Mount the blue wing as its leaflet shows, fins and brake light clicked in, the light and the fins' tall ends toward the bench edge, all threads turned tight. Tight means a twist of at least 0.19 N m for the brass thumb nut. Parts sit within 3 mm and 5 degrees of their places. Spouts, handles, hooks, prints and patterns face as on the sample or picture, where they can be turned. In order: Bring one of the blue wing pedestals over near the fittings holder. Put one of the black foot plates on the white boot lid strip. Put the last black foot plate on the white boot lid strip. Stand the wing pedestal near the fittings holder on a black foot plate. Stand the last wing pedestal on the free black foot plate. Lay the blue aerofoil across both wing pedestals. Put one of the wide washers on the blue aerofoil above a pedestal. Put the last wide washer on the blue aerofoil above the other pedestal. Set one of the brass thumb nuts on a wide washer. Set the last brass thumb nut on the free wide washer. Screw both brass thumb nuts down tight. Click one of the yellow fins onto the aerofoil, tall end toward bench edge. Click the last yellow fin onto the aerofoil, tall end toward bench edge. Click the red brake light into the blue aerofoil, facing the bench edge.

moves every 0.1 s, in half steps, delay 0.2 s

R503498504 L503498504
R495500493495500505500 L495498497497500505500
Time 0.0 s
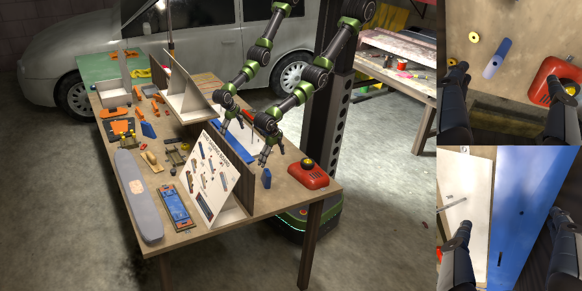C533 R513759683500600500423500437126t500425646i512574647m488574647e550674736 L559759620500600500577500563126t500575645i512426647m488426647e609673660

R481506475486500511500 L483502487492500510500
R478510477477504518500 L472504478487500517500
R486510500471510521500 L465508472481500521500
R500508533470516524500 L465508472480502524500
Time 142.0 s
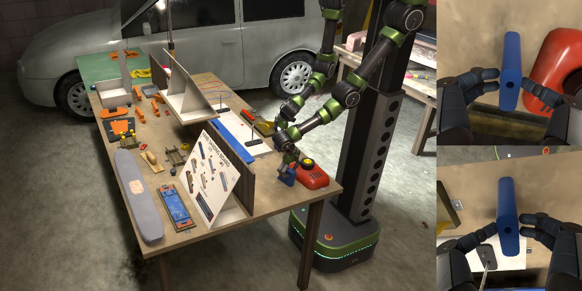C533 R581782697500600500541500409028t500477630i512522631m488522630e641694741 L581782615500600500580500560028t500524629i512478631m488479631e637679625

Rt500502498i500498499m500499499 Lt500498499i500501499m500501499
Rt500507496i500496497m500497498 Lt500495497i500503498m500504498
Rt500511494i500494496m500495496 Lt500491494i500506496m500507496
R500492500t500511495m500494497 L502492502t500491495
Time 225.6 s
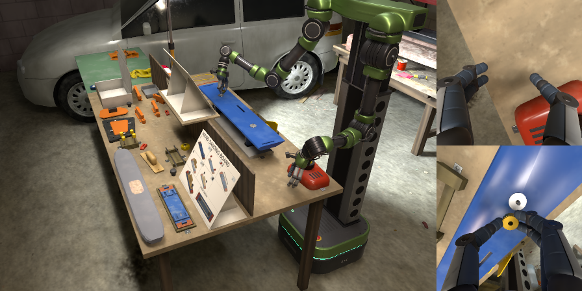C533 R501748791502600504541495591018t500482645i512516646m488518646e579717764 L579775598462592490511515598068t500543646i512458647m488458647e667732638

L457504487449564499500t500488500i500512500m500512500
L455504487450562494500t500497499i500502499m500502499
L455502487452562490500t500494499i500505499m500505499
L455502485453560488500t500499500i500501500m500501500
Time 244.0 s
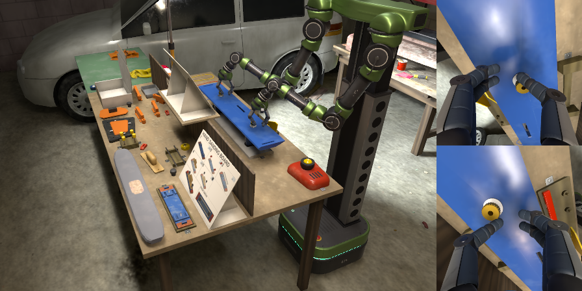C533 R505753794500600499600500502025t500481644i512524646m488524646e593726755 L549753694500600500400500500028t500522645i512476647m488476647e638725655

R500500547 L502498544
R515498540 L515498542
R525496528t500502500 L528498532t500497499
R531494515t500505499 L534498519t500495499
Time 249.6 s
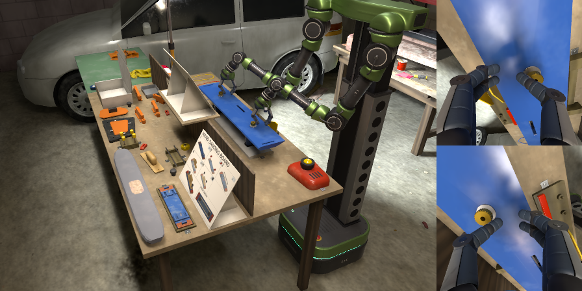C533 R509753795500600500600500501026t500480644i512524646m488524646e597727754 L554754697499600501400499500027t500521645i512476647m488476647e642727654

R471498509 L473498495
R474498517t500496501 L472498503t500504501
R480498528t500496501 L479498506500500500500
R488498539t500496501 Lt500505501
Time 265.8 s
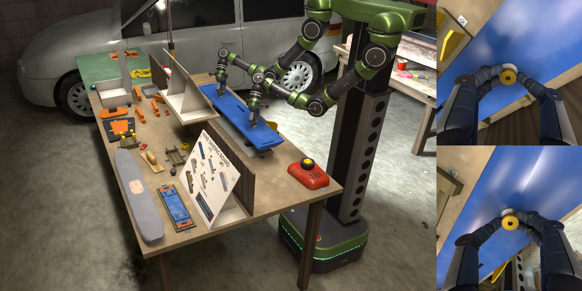C533 R498755798500600499537501593021t500480646i512518647m488518647e577714769 L542755699500600500462500407021t500520646i512482647m488482647e621713669

Rt500531484i500478490m500479490 Lt500468482i500525488m500525488
Rt500532481i500475488m500476488 Li500523489
R504496499500514500500i500475488m500475488 L502496500500514502500t500471484
R502496502500540500500t500531483 L502496500500540502500
R502494502500566502500 L500496500500564502500
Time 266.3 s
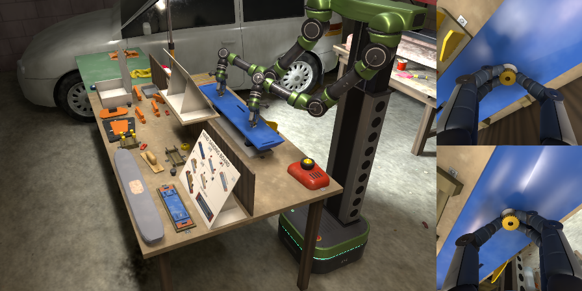C533 R498755798500600500537500593016t500483645i512517646m488517646e577714769 L542755698500600500462500407016t500517644i512484646m488483646e621714669

R502494502500580502500 L502496500498580500500
R502494500500572502500 L502496500498570500500
R504494499500548502500 L502496500498546502500
R504494499
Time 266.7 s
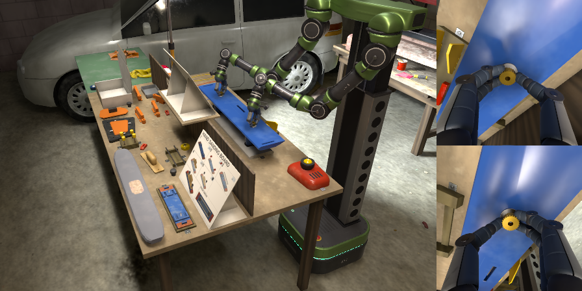C533 R498755798500600500561500579016t500483644i512517646m488517646e581717766 L542755698500600501438501421016t500517644i512484646m488484646e625717666

L504496499500508502500
hold
hold
R506494499500518500500 L502496500500522500500
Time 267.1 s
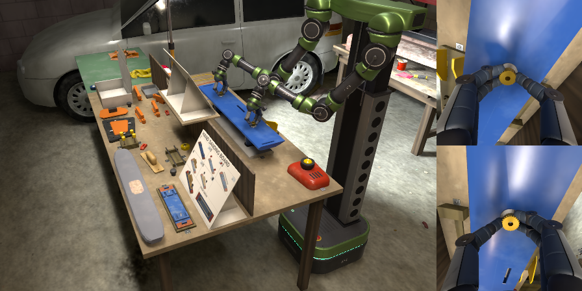C533 R498755798500600500576500565016t500483644i512516646m488517646e583719764 L542755699500600500424500435016t500517644i512484646m488484646e627718664

R506492499498536500500 L502496502500542500500
R506492499498550500500 L502496502500558500500
R506492499498554500500 L504496501500562502500
R506492499500540500500 L504496499500546502500
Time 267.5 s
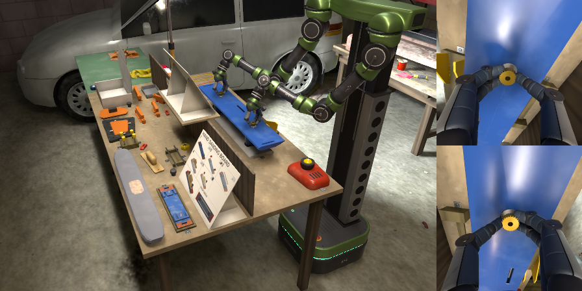C533 R498755798500600500581500559016t500483644i512515646m488517646e584720764 L542755699500600500418500442016t500517644i512484646m488484646e628719664

L504496499500528502500
hold
Rt500530484i500478490m500474488
hold
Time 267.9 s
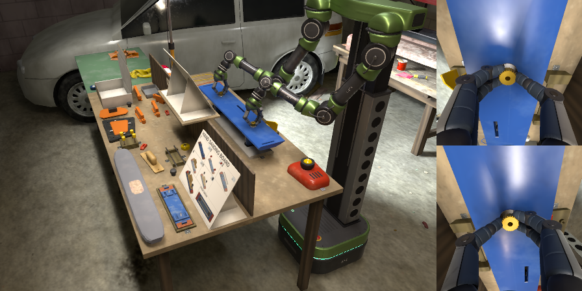C533 R498755798500600500592500539015t500483644i512514646m488517646e586721762 L542755699500600500406500467015t500517644i512484646m488484646e631721661

hold
R506492497500518500500 L504494499500522502500
R506492497500534500500 L504494501500544502500
R506492497500546500500 L504494501500560502500
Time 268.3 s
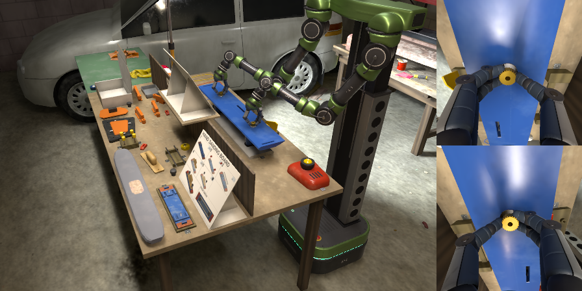C533 R498755798500600500593500538015t500483644i512514646m488517646e586721762 L542755699500600500405500469015t500517644i512484646m488484646e631721661

R506492497500548500500 L504494501500564502500
R506492497500536502500 L504494499500548502500
hold
hold
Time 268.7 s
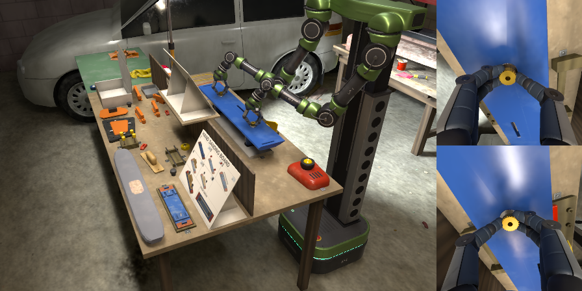C533 R498755799500600500599500516015t500483644i512514646m488517646e588722760 L542755699500600500400500499015t500517644i512484646m488484646e633723659

R506492497500504500500 Lt500472486i500524489m500524489
hold
Ri500480490m500473487
R506492497500518500500
R506492497500546500500
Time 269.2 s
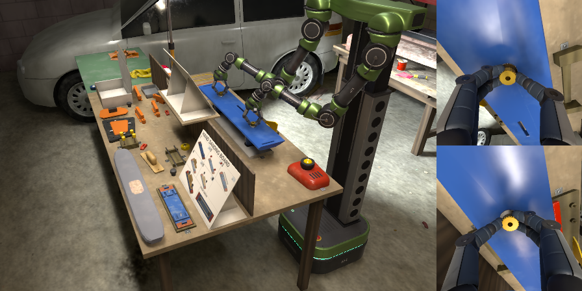C533 R498755799500600500599500510015t500483644i512514646m488517646e588723759 L542755699500600500400500507015t500517644i512484646m488484646e633723658

R506492497500556500500
R506492497500544502500
hold
hold
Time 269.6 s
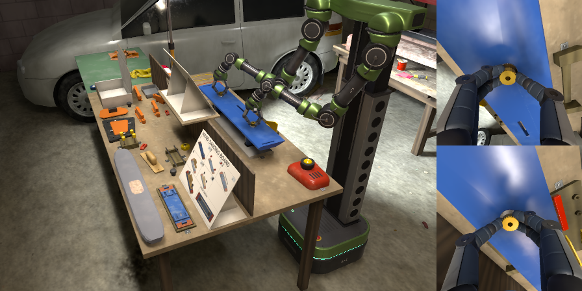C533 R498755799500600500600500493015t500483644i512513646m488517646e589724758 L542755699500600500400500507015t500517644i512484646m488484646e633723657

hold
hold
R504496499500500500500
hold
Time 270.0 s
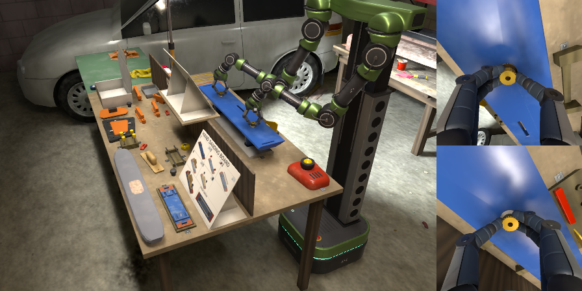C533 R498755799499600500599501484014t500483644i512513646m488517646e590724757 L542755699500600500400500506015t500517644i512484646m488484646e633723658

hold
hold
R504496499500500500500
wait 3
Rt500528486i500481491m500474487 Lt500473487i500522490m500523490
Rt500514494i500491496m500487495 Lt500487495i500511496m500511496
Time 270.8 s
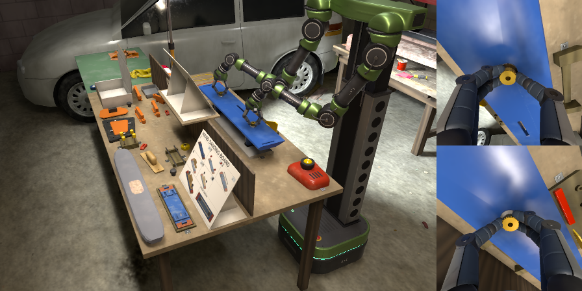C533 R498755799500600500599500485014t500483644i512513646m488517646e589724757 L542755699500600500400500506016t500517644i512484646m488484646e633723658

Rt500499500i500501500m500500501 Lt500501500i500500501m500500501
Rt500498500i500502500m500501500 L504496499t500501500i500499500m500498500
Rt500498500i500503500m500502500 Lt500502500i500498500m500497500
Rt500497500i500503500m500503500 Lt500503499i500497499m500496499
Rt500495500i500508500m500505499
Rt500494501 Li500497500
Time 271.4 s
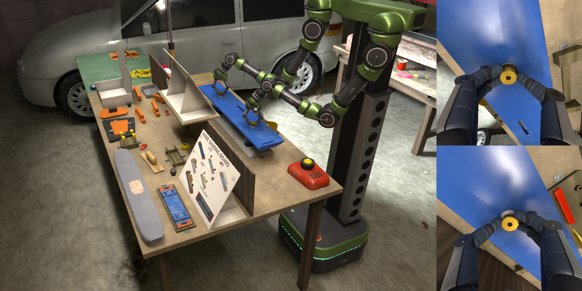C533 R498755799500600500599500484020t500480645i512516646m488520647e589724757 L542755699499600501400499507022t500520645i512482646m488481646e633723658

Rt500497501i500506501m500503500 Lm500498500
Lt500501501i500497500m500498500
Lt500502502m500498501
R504496497500484500500 L504498499500484500500
R503494495500456500500 L504498499500456500500t500502501i500499501
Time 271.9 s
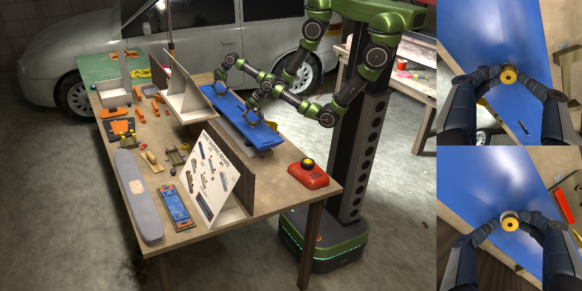C533 R498755799500600500599500484031t500475646i512523647m488524646e589724757 L542755699499600500400499507027t500522644i512479646m488478646e633723658

R503494495500428500500 L504498499500432500500i500499501m500499500
R504494497500412500500 L504498499500416500500
R502496498500404502500 L504498497500412500500
R502496498500402502500 L502496498498410500500
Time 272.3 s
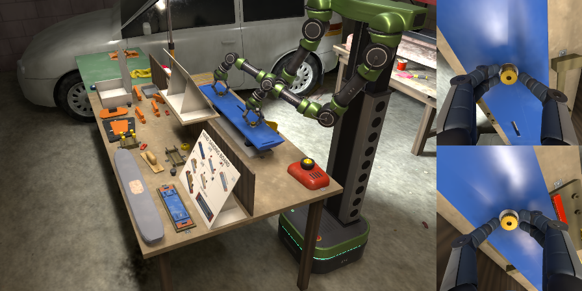C533 R498755798500600500600500503032t500475646i512524647m488524647e589723758 L542755699500600501401500489031t500525645i512476647m488477647e632722659

R502496498498402502500 L502498498498410500500
R504496497498402500500 L502496498498408500500
R504496497498402500500 L504498497500408500500
R504496497500402500500t500501500i500499500m500499500 L504498497500410500500t500499500i500501500m500501500
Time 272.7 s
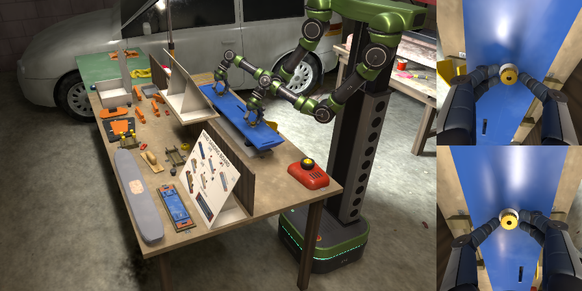C533 R498755798500600500585500553032t500475646i512524647m488524647e585720763 L542755699500600500418500443032t500525645i512476647m488476647e628719664

R502496500500420500500t500505500i500495500m500495500 L504496499500428500500t500495500i500506500m500505500
R502496500500450500500 L502496500500454500500
Rt500506500i500495500m500495500 Lt500495500i500506500m500505500
Rt500506500i500494500m500495500 Lt500495500i500506500m500505500
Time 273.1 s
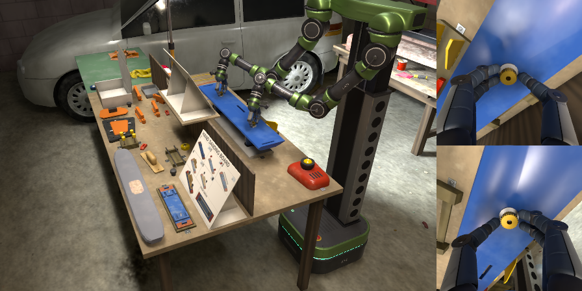C533 R499755798500600500547500588029t500476646i512523647m488523647e579716768 L542755699500600500454500411029t500524645i512477647m488477647e622715668

Rt500501500i500495500m500495500 Lt500495500i500506500m500505500
Ri500499500m500495500 Lt500499500i500501500m500501500
Rm500495500 Lt500487495i500510496m500510496
Rt500503499i500497499m500499500 Lt500475488i500519491m500519492
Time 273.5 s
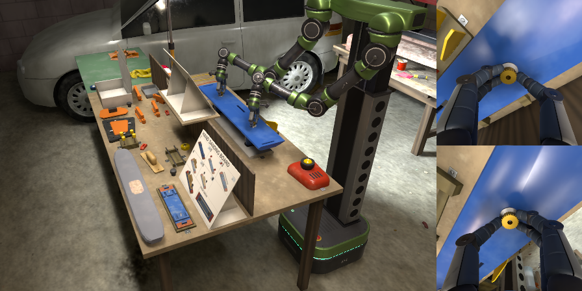C533 R499755798500600500537500593020t500480646i512518648m488517647e577714768 L542755699500600500463500407019t500519646i512483648m488481647e621713669

Rt500517493i500487495m500490496 Lt500468481i500526487m500526488
Rt500526488i500480492m500483492
R504498499500514502500t500525488i500480492m500482492 L504498499500518500500t500470483
R502496500500538502500i500480492 L504496499498544500500
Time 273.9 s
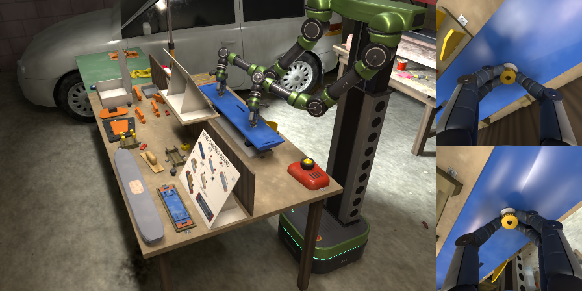C533 R499755798501600500538500593017t500482645i512517647m488515647e577714769 L542755699500600500463500407015t500516644i512485646m488483646e621713669

R502496500500560502500t500526487i500477490m500480491 L504496501498568500500
R502496500498574500500t500529485i500475489m500478490 L504496501498580502500
R502496500498564500500t500532483i500473488m500475488 L504496499500570502500
L504496499500546502500
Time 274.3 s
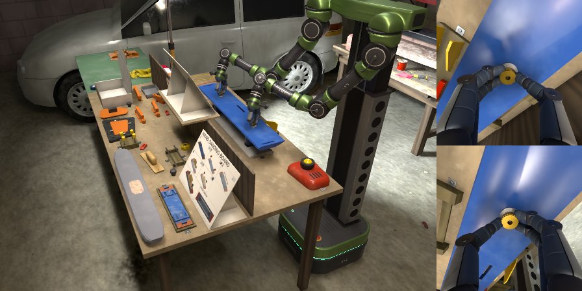C533 R498755798500600500555500583016t500482645i512517647m488515646e579716767 L542755699500600500442500418015t500516644i512485646m488483646e623715667

R502496502500520502500
hold
hold
hold
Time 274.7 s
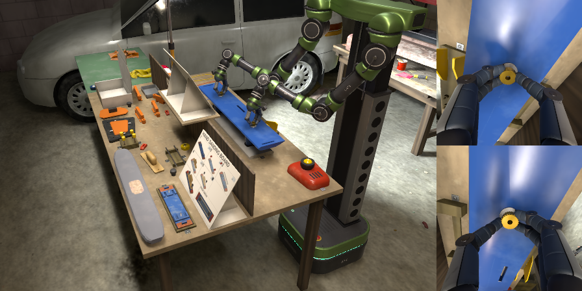C533 R498755798500600499572500569016t500483645i512516647m488515646e582719765 L542755699500600500424500435015t500516644i512485646m488483646e627718665

L504496499500518500500
L504496499500536500500
L504496501500550500500
L504496501498554502500
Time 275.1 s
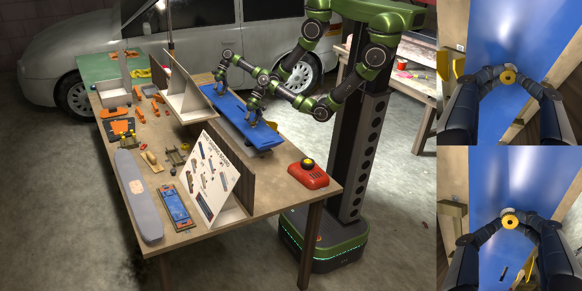C533 R498755798500600500573500569016t500483645i512516647m488515646e583719765 L542755699500600500421500438015t500516644i512485646m488483646e627718664

L504496499498540502500
L504496499500524502500
hold
hold
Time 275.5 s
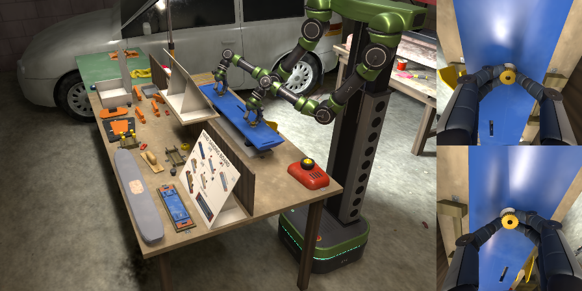C533 R498755798500600500573500569016t500483645i512516647m488515646e583719765 L542755699500600500408500460015t500516644i512485646m488483646e630720662

hold
hold
L506496499498528500500
L506496501498552500500
L504496501500550502500
